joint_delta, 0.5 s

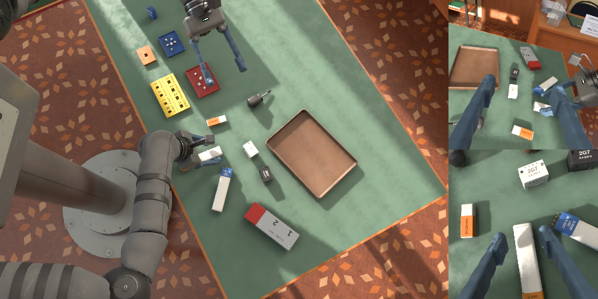R joints 75 4 -113 95 -161 72 64, 490 129 45, 44 24 -86, 47 -88 0, 48. L joints -1 57 1 108 -88 62 -69, 516 296 231, 49 -78 -40, -82 -56 9, 82. Camera 566 -124 1055, -4 25 -97, 99 11 -1

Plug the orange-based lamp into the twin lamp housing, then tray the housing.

R472492496460492475496500
